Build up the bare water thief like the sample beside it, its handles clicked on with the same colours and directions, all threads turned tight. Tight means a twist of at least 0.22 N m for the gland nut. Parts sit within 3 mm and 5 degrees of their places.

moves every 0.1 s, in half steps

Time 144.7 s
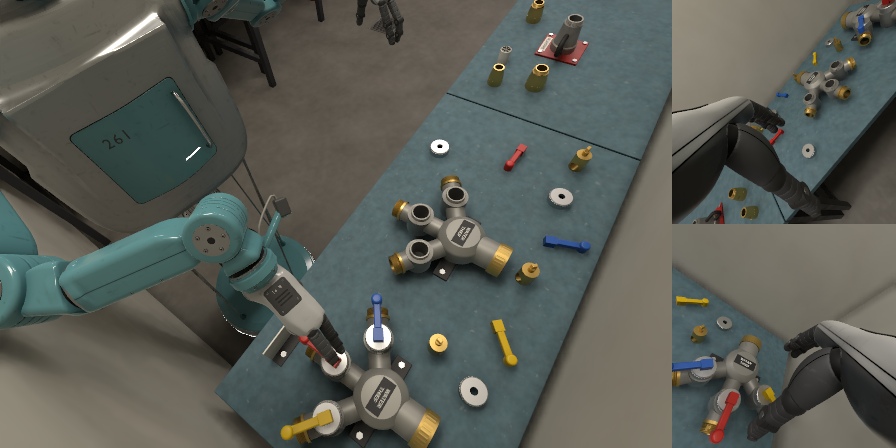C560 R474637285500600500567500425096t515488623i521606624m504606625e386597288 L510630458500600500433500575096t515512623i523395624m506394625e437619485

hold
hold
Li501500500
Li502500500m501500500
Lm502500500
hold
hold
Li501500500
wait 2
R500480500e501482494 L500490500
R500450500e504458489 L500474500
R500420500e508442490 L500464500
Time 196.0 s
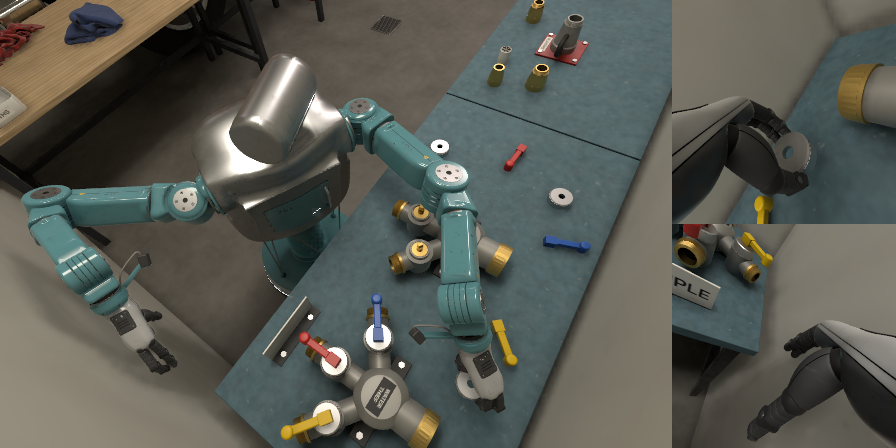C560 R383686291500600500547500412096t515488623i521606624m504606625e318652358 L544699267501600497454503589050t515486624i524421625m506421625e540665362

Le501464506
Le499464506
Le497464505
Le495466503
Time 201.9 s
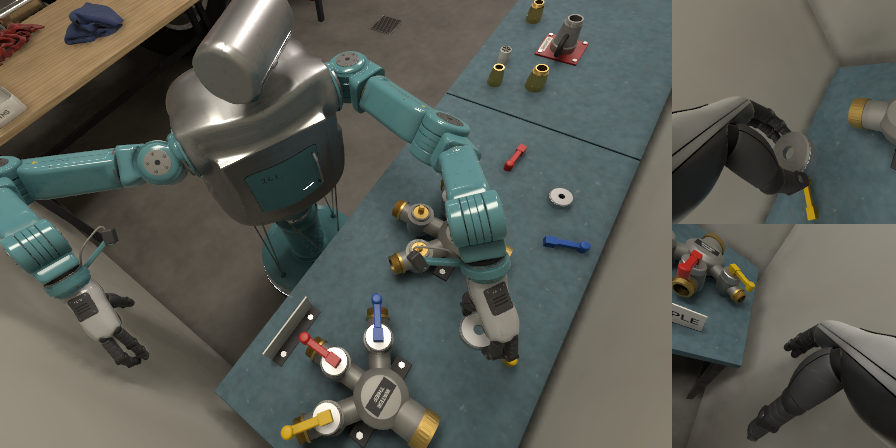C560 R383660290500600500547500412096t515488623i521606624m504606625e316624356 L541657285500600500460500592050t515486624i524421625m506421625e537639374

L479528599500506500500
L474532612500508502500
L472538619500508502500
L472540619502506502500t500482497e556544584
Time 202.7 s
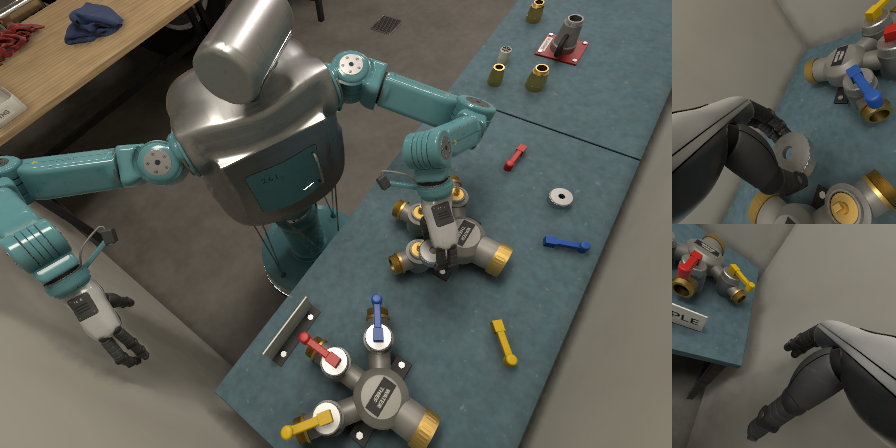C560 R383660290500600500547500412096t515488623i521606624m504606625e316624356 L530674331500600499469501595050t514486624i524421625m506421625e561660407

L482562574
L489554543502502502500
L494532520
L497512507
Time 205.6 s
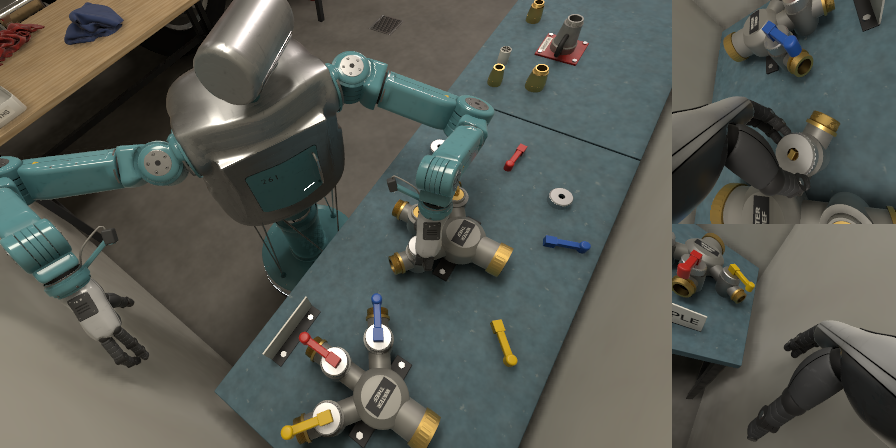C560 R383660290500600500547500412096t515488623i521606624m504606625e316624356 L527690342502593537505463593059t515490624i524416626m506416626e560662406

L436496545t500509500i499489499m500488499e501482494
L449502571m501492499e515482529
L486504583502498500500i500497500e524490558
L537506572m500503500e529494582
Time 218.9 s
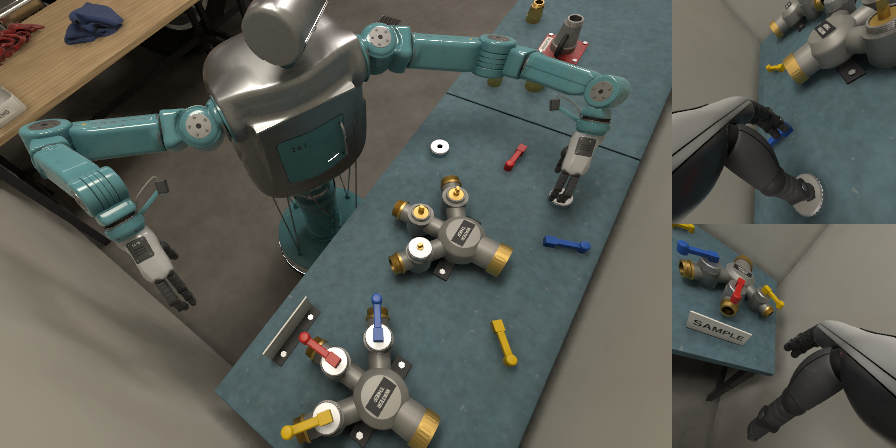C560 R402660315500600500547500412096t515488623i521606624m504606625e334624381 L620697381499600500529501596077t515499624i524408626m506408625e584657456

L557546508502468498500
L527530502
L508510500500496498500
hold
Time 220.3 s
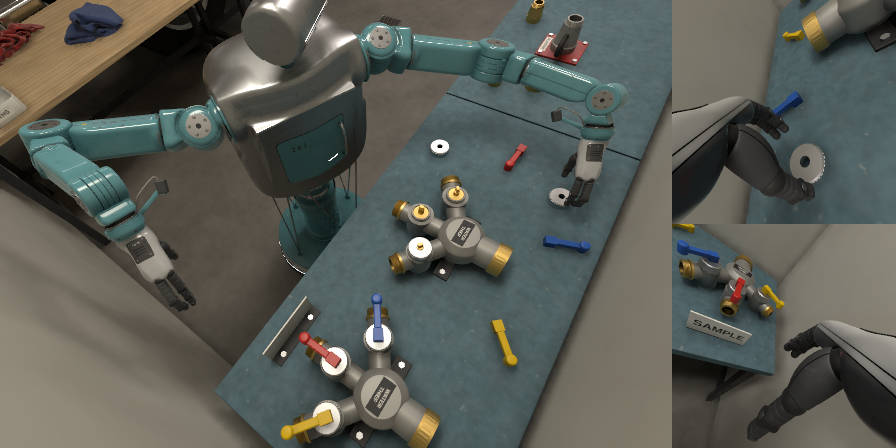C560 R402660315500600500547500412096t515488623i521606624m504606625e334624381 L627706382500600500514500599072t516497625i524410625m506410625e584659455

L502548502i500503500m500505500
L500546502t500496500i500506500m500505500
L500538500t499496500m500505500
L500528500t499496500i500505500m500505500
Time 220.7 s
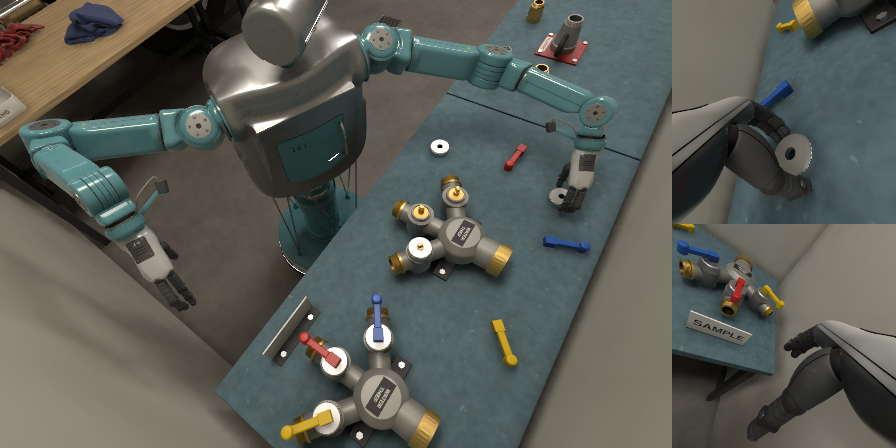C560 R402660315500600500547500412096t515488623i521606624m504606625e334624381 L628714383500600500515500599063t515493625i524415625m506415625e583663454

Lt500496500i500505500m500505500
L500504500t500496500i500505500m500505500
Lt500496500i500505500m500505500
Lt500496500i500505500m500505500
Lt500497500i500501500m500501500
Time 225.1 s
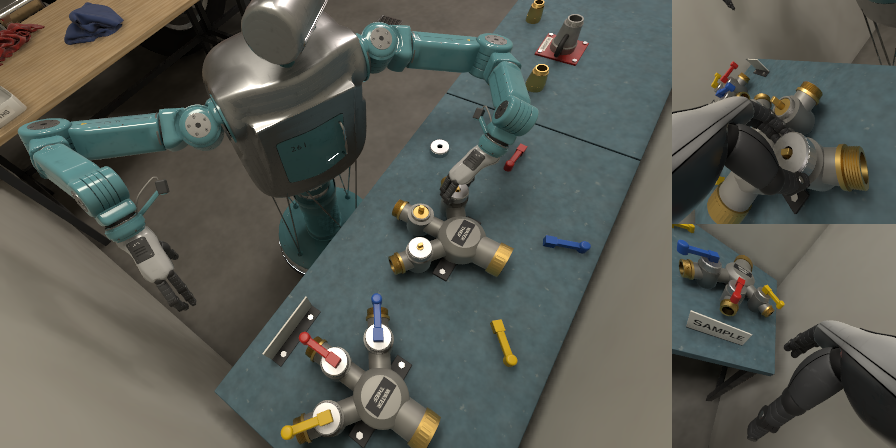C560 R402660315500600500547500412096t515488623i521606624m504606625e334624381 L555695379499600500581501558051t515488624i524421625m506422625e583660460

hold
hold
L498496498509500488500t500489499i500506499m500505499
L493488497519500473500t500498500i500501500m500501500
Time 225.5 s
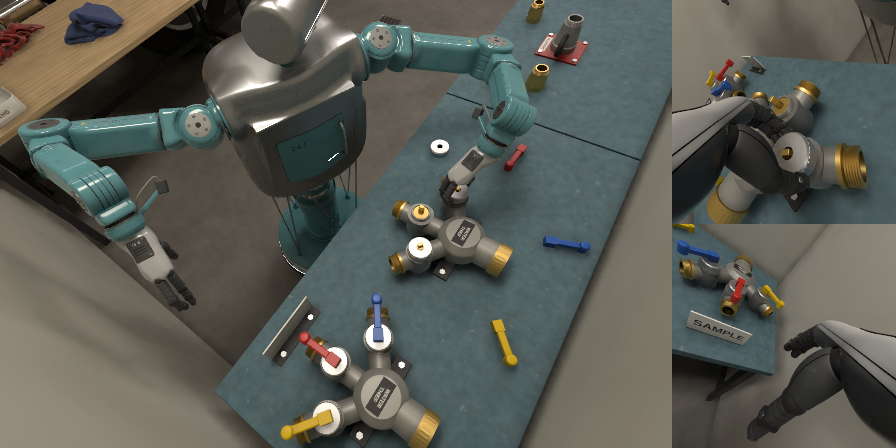C560 R402660315500600500547500412096t515488623i521606624m504606625e334624381 L555694379505600504581493558051t515488624i524421625m506422625e584660459

L493484497523500468500t500501500i500499500m500499500
L496482499523500468500t500501500i500498500m500499500
L498484500523500468500t500502500i500498500m500499500e497478443
L499488506522498470500t500503500i500498500m500499500
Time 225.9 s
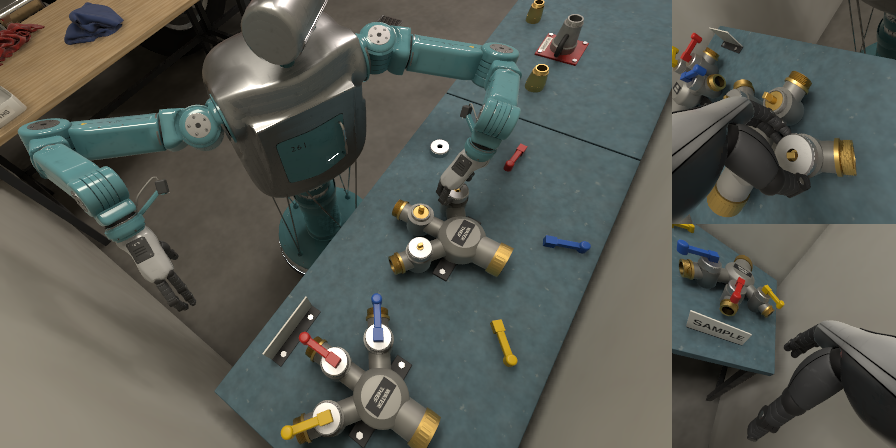C560 R402660315500600500547500412096t515488623i521606624m504606625e334624381 L555691380528594520576466555058t515490624i524417625m506417626e583657447

L493492543514484482500t500507500i500494500m500493500
L488498583505470493500t500509500i499489500m500489499
L511502594502464500500t500507500m501493499
L543504570502462500500i500495500
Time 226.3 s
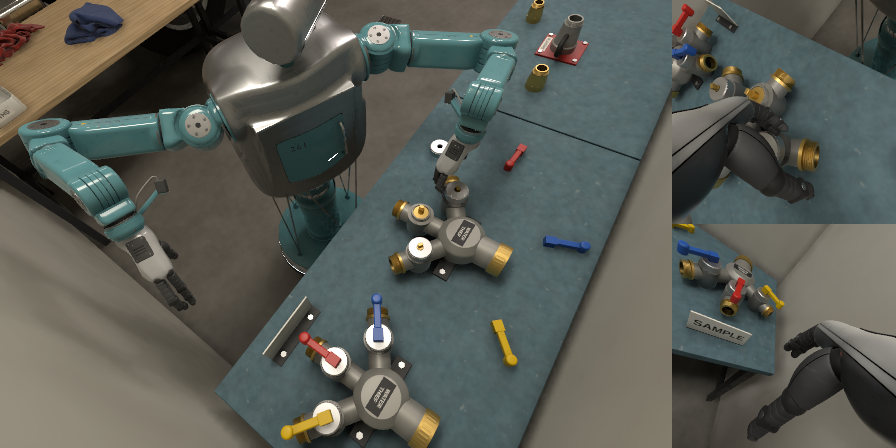C560 R401660315500600500547500412096t515488623i521606624m504606625e334624381 L555690394527591530562460567080t515498625i523406626m508401625e585654455

L573504522502460500500i500501500m499503500
L590504480500458500500m497505501
L581504443498454498500m490506501
L561506408495446495500i498496499m486501501
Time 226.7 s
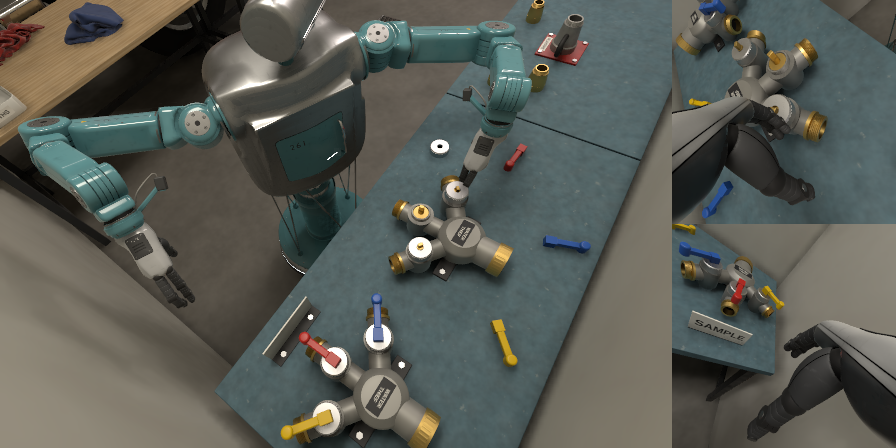C560 R401659316500600500547500412096t515488623i521606624m504606625e333624381 L567689394520592534547461579071t515499624i525412626m511413625e585652461

L465514524509520504500i499496499m492495500
Li500490499m498499500
Li503484499m501499500
Li502494500m503488501
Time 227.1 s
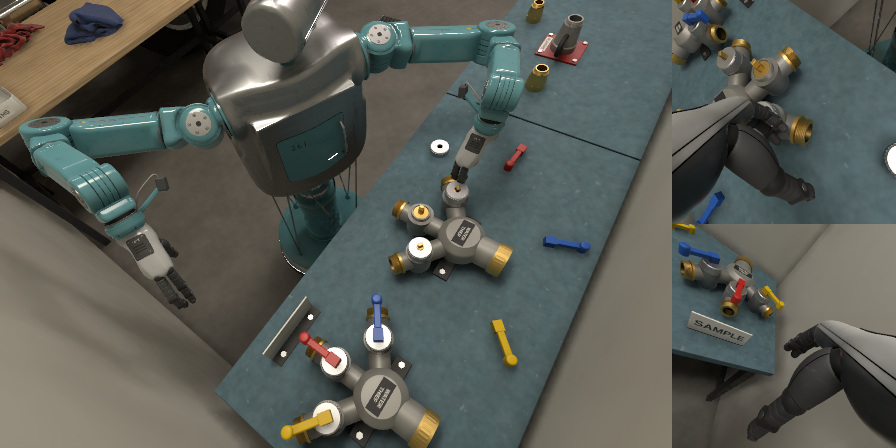C560 R401659316500600500547500412096t515488623i521606624m504606625e334624381 L564690398521591536553459574071t515499625i523406625m504420625e585653463

Li501500500m503486500
L495504497m503481500
L496504499i500502500m504478500
L496502499m504477499
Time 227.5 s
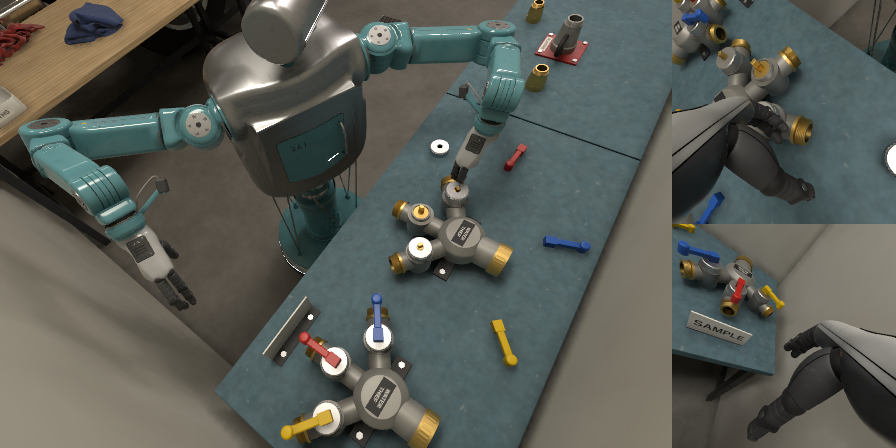C560 R402660315500600500547500412096t515488623i521606624m504606625e334624381 L564690398521591536553458574072t515499625i524407625m507417625e585653463

Lm503477499
L497502497m502476498
L497502497m501477497
L497502497m500477497
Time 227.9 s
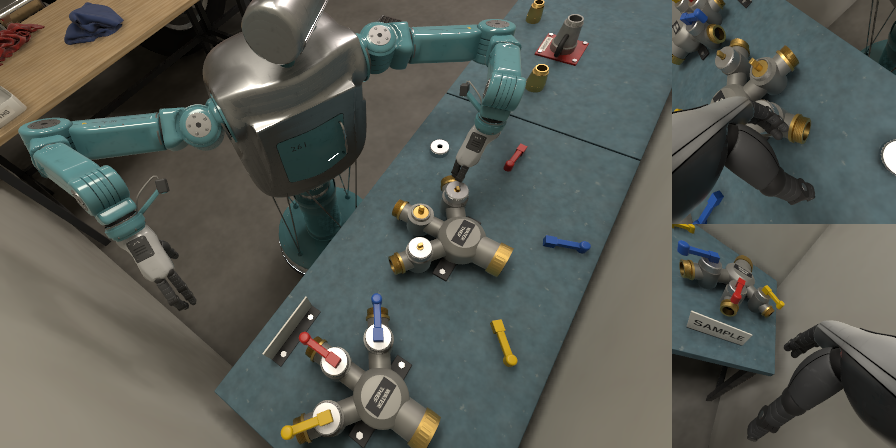C560 R402660315500600500547500412096t515488623i521606624m504606625e334624381 L565689399521591536554458573075t515499625i524408625m509410626e585652464

L495500495
L495500495m499480497
Lm498481496
L491506496496502499500
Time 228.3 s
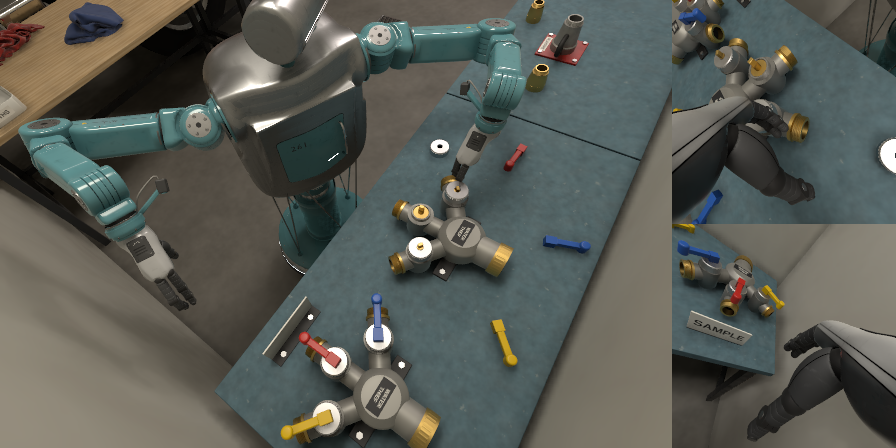C560 R402660315500600500547500412096t515488623i521606624m504606625e334624381 L565689400522591536554458573077t515499624i524408625m508407625e585652465

L485516499493500497500m497482496
L463518500493500497500m497482497
L436516496
L425514476
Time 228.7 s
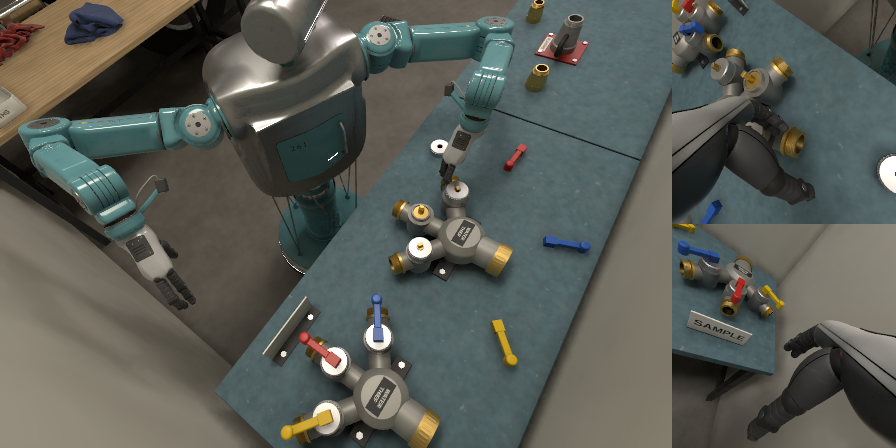C560 R401660315500600500547500412096t515488623i521606624m504606625e333624381 L556691400523592532553460575082t515499624i524408625m507396624e584652466

L432508454m497489498e501518424
L450502442m500507501
L472500431m501515503
L503500423m501515502
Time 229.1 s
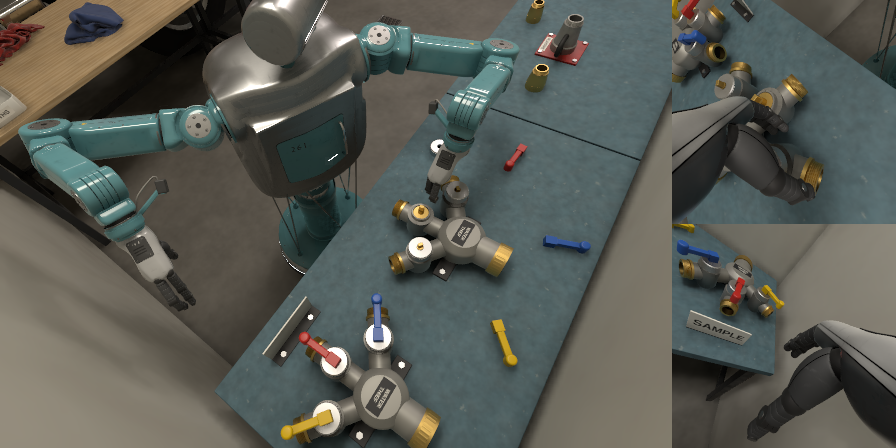C560 R401660315500600500547500412096t515488623i521606624m504606625e334624381 L547692387523591533553459574080t515499624i524408625m506401625e584656449

L538500422m501510501
L543506447491500506500
L529512485479500515500
L516514509470500519500
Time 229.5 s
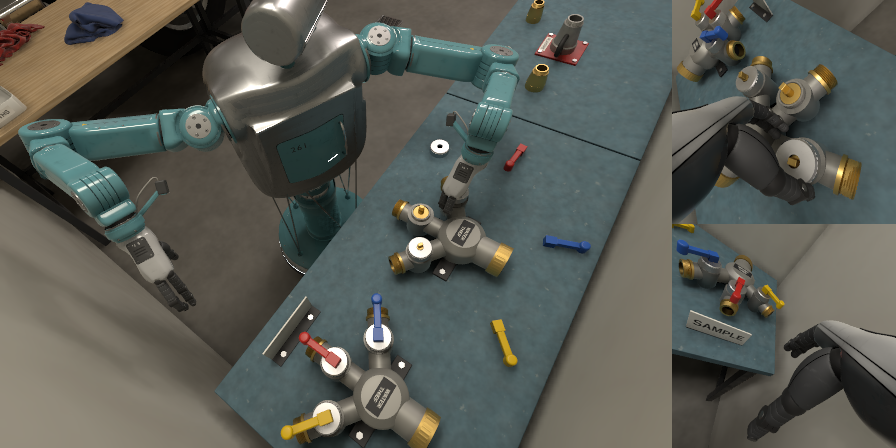C560 R402660315500600500547500412096t515488623i521606624m504606625e334624381 L554693378517595525556470578076t515499624i524408625m506408625e583658446

L509514512468500522500
L504514509468500522500
L503516505468500522500
L503512503477500516500
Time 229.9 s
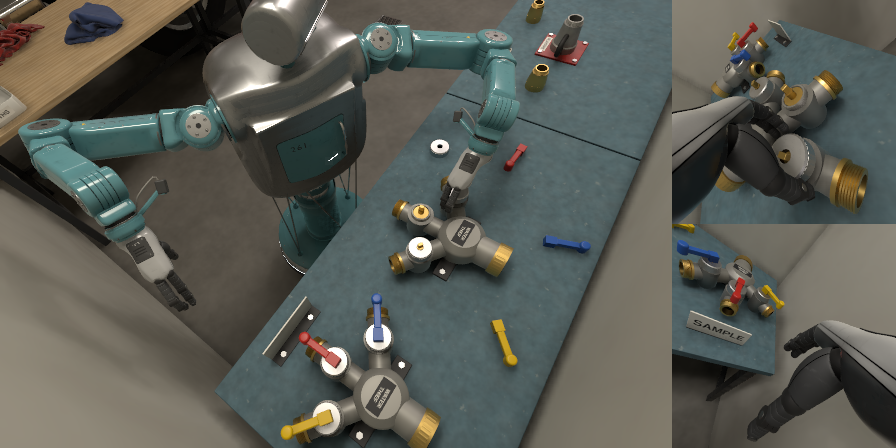C560 R402660315500600500547500412096t515488623i521606624m504606625e334624381 L554696379503600505558494581076t515499624i524408625m506408625e584659463

L502506502490500509500
hold
hold
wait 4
L500500502
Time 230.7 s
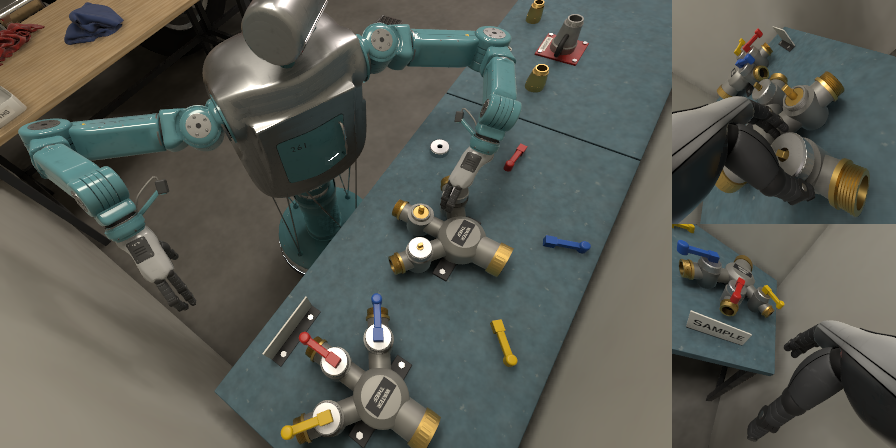C560 R402660315500600500547500412096t515488623i521606624m504606625e334624381 L554697379500600500558500581076t515499624i524408625m506408625e584659466

hold
hold
L500500500500498500500i500501500
L500498500500488500500t500495500i500505500m500505500
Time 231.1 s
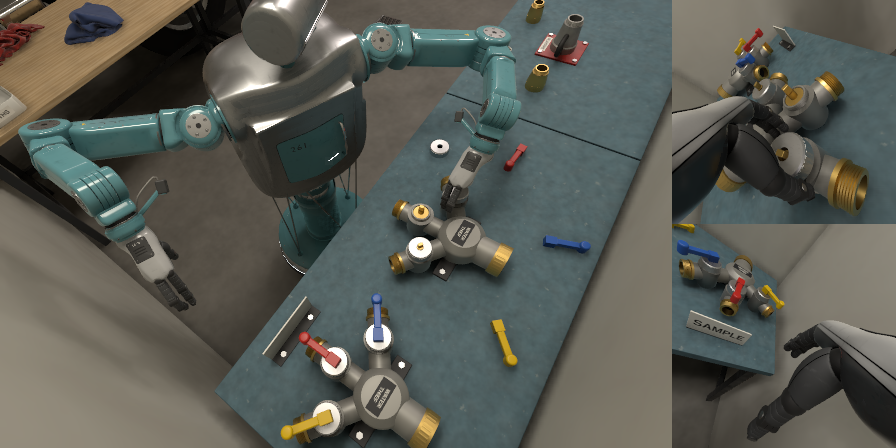C560 R402660315500600500547500412096t515488623i521606624m504606625e334624381 L554697379500600500558500582076t515499624i524408625m506408625e584658466

L500494500500474500500
L502492500500468500500i500504500
L502492500500468500500t500498500
L500494500500468500500t500492500i500505500m500504500
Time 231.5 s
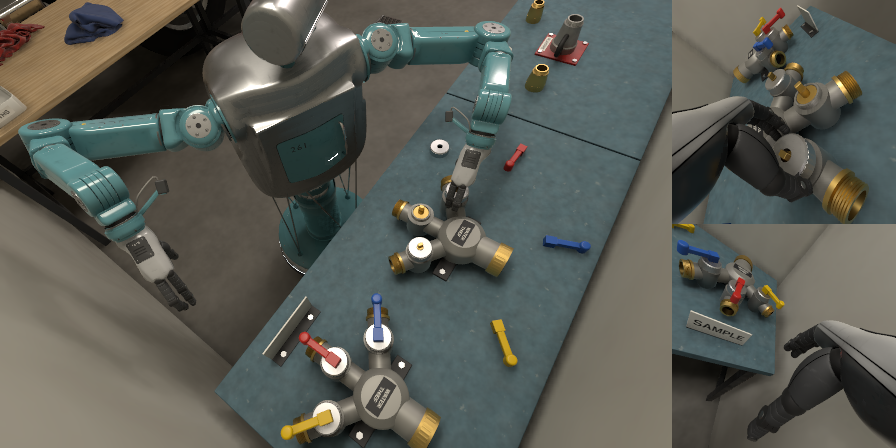C560 R402660315500600500547500412096t515488623i521606624m504606625e334624381 L555695379500600500537500593066t515494624i524413625m506413625e584657469

L500494500500462500500t500498500i500502500m500501500
L500496502500440500500t499500500i500499500
L502500502500416500500t500501500
L502500500500402500500m500499500e502512471
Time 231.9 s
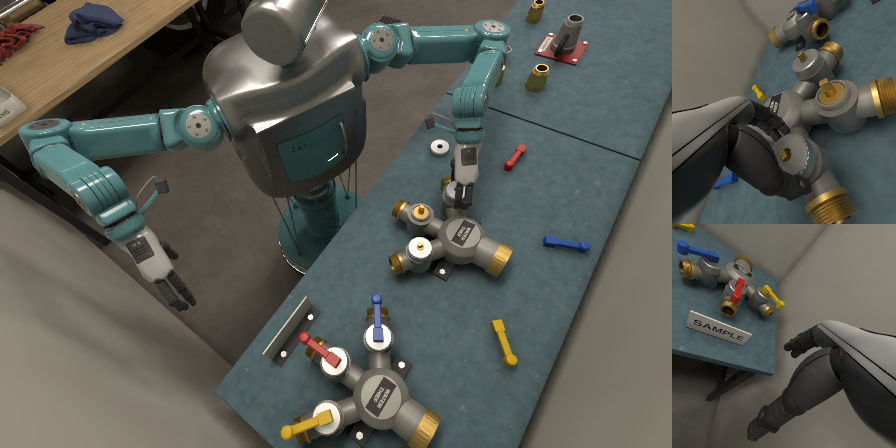C560 R402660315500600500547500412096t515488623i521606624m504606625e334624381 L555695379500600501490499599064t515493624i524413625m506414625e583657470

L502500500500398500500
L502498500500398500500
L500500500500400500500
L500500500500414498500e489522406
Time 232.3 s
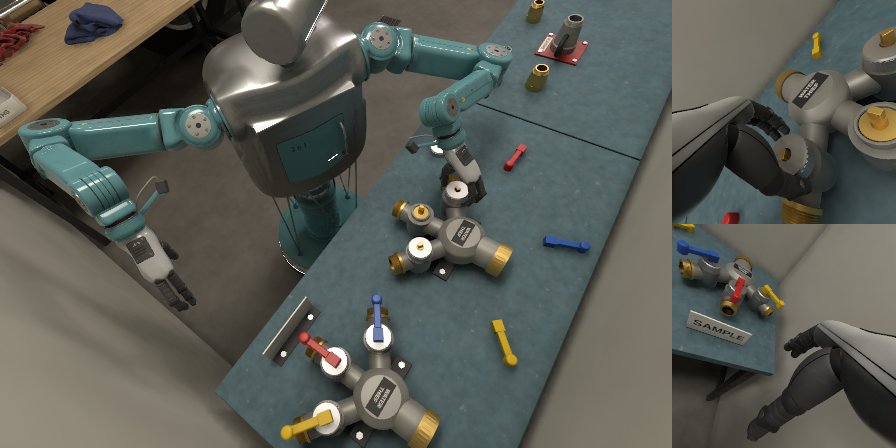C560 R402660315500600500547500412096t515488623i521606624m504606625e334624381 L555695379499600500427500568065t515493624i524413625m506413625e583663455

L500500500502428498500e492494420
L498500500502436500500e499452431
L498500500500434502500e502410436
L500500502500430500500e496392435
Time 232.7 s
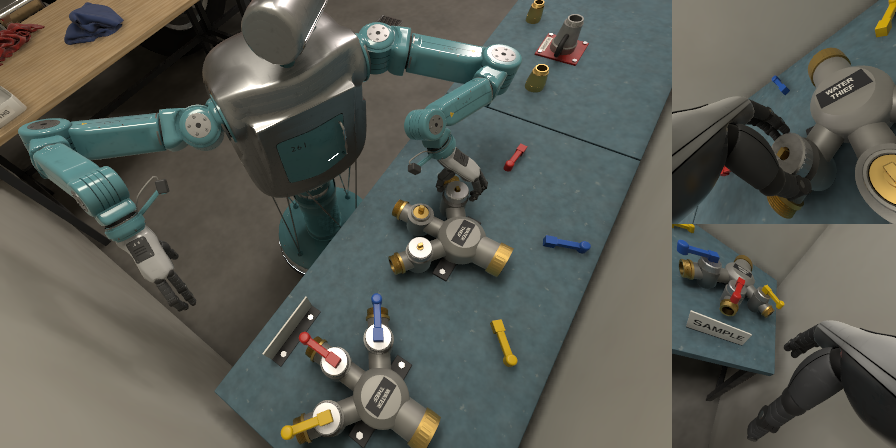C560 R402660315500600500547500412096t515488623i521606624m504606625e334624381 L555695379499600499404499527065t515493624i524413625m506413625e582654440

L502498502502426500500e485400436
L500498502502416500500e475416434
L500500502500410500500e470428439
L500500502500424500500e474444457
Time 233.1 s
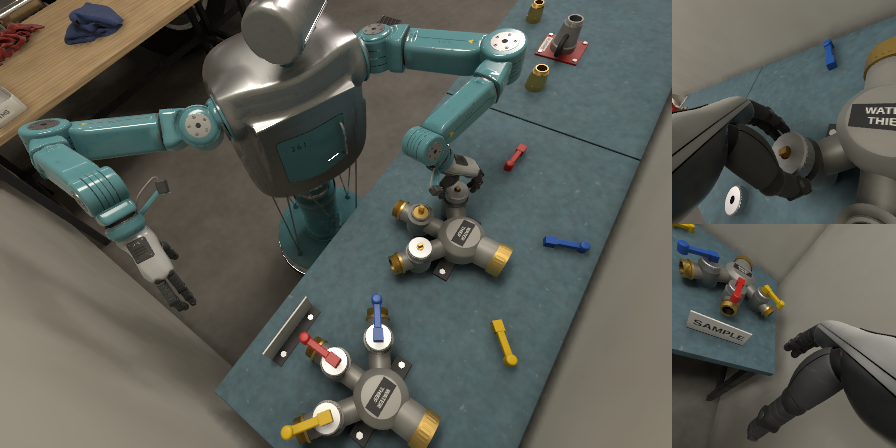C560 R402660315500600500547500412096t515488623i521606624m504606625e334624381 L555695380500600500405500468065t515493624i524413625m506413625e578636426

L500500500500444500500e479464470
L498498500500454500500e483468479
L496500501500458500500e479456480
L498500500500466500500e471434482
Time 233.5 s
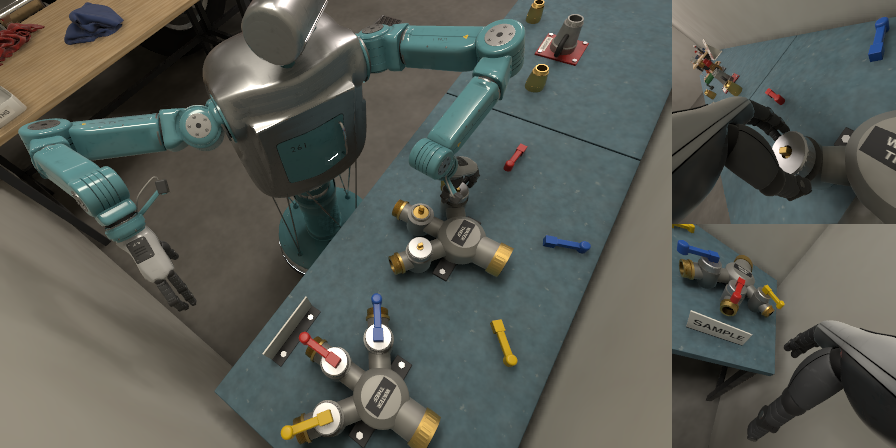C560 R402660315500600500547500412096t515488623i521606624m504606625e334624381 L555695380500600500419500441065t515493624i524413625m506413625e573628421

L500500500500480500500
Le491478498
hold
hold
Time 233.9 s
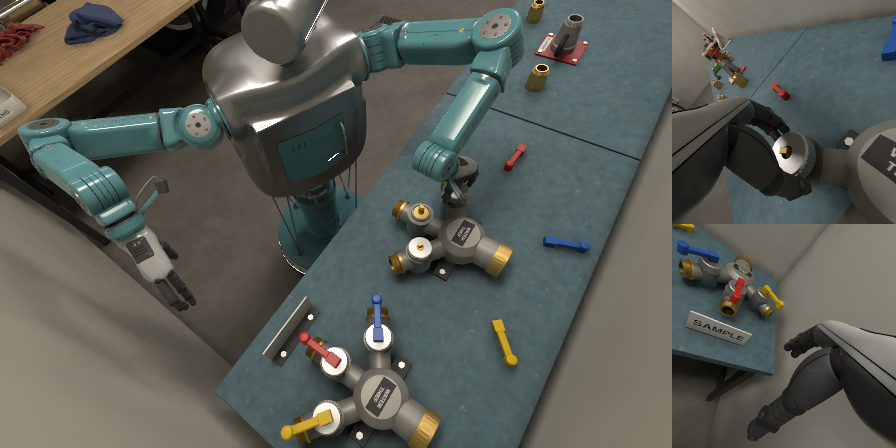C560 R402660315500600500547500412096t515488623i521606624m504606625e333624381 L555695380500600500425500434065t515493624i524413625m506413625e570621420

L500500500500504500500t500499500i500502500m500502500
L500500500500506500500t500495500i500505500m500505500
L500500500500506500500i500505500
L500500500500506500500i500505500m500505500
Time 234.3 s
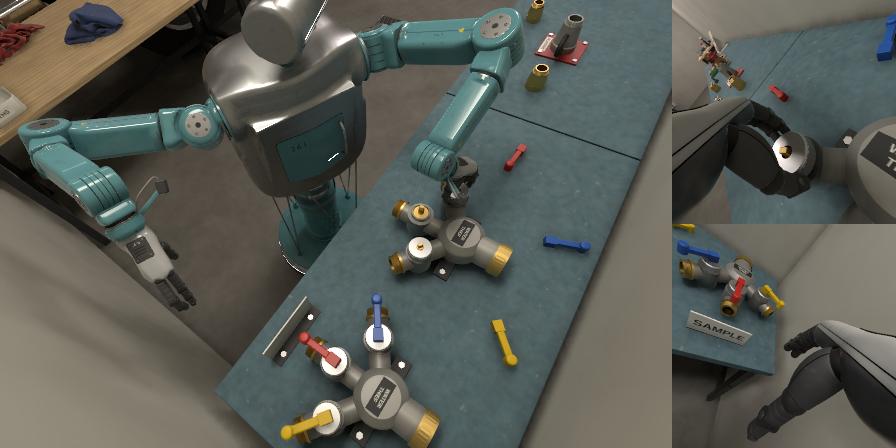C560 R402660315500600500547500412096t515488623i521606624m504606625e333624381 L555695380500600500423500436056t515489625i524418625m506418625e570621420

L500500500500506500500t500496500i500505500m500505500
L500500500500506500500t500496500i500505500m500505500
L500500500500506500500t500501500i500501500m500501500
L500500498500510500500t500494500i500503500m500502500
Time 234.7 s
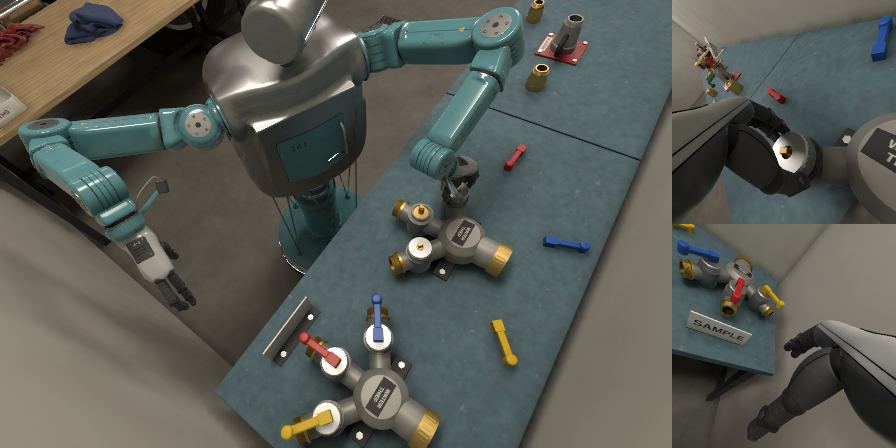C560 R402660315500600500547500412096t515488623i521606624m504606625e334624381 L555695380500600500420500440054t515489625i524419625m506420625e571621420

L502500498500538500500t500487499i499506500m500505499
L502500498500570500500t501482498i499508499m500508498
L502500498500594500500t501484498i499509499e523488548
L502500498500606500500t502482497i500510499m500510498
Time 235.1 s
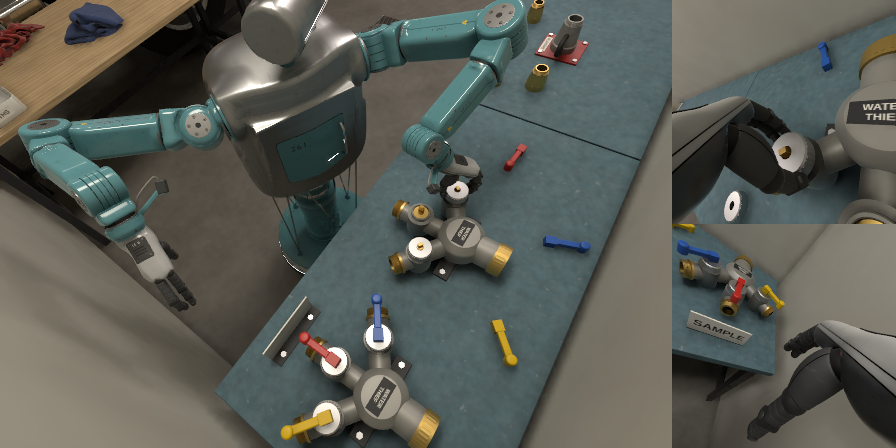C560 R402660315500600500547500412096t515488623i521606624m504606625e334624381 L555695380500600500402500479051t514486625i523420625m506421625e573620426

L501500496500610500500e535498580
L501500496498610500500
L499500496498610500500e543538615
L499500494500610500500e541562624
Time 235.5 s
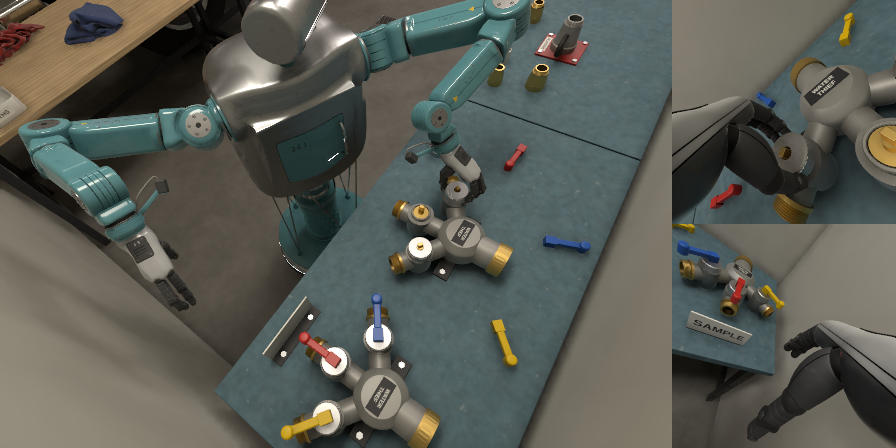C560 R402660315500600500547500412096t515488623i521606624m504606625e334624381 L555695380500600500423500563051t514487624i524421625m506421625e581623445

L499500494500610500500
L497500497498610500500
L497500497498602502500
L497500497500592502500
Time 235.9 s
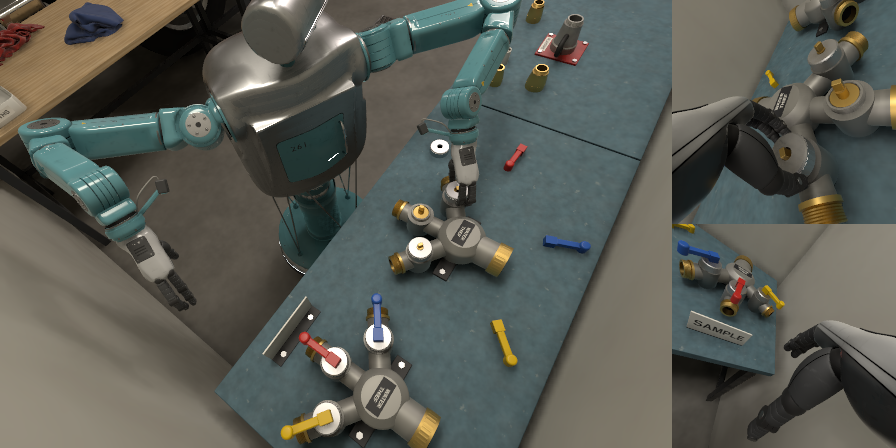C560 R402660315500600500547500412096t515488623i521606624m504606625e334624381 L555695380500600501487499599051t514488624i524422625m506422625e584633467

L497500497500586502500
L497500497500582502500
L497500497500578502500e501514487
L495500497500582502500e504524474
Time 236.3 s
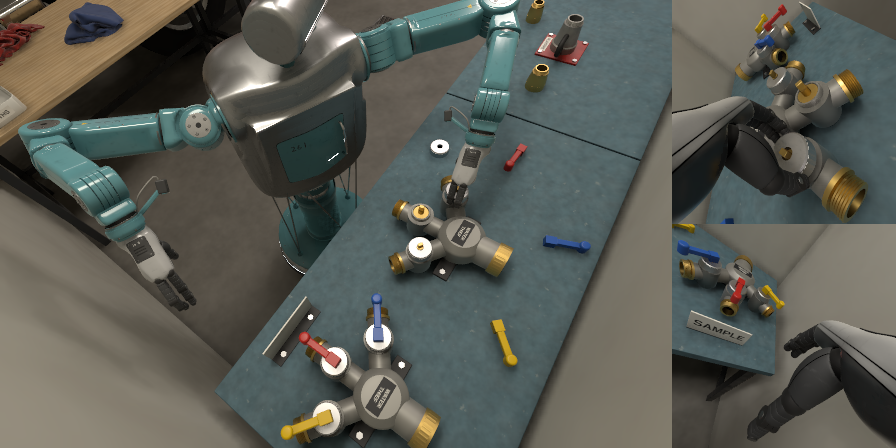C560 R402660315500600500547500412096t515488623i521606624m504606625e334624381 L555695379501600500545499590051t515488624i524422625m506423625e584635469

L495500497500590502500t502480498i499507499m500506499e507528457
L496500499500598502500
L494500499500606502500
L494500499502610502500
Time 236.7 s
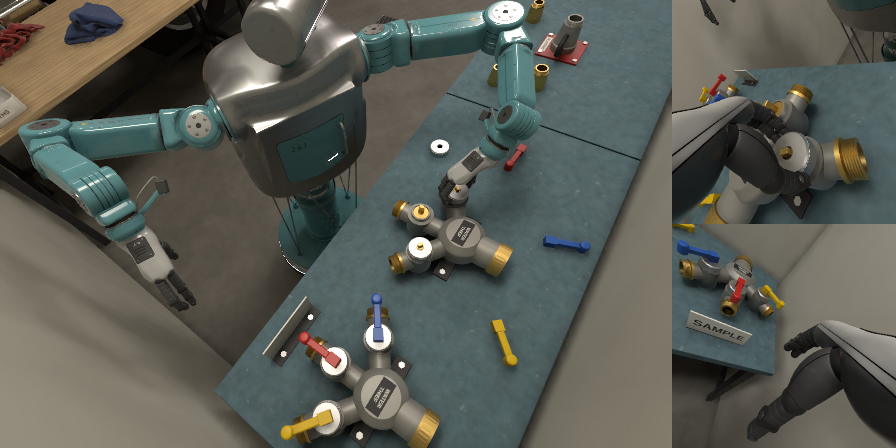C560 R402660315500600500547500412096t515488623i521606624m504606625e334624381 L555695379501600499588499547051t516488625i524421625m506423625e585640458

L494500499502612502500
L494500499503602503500e485498405
L494500501503580503500
L494500501502552502500t499481497m500507498
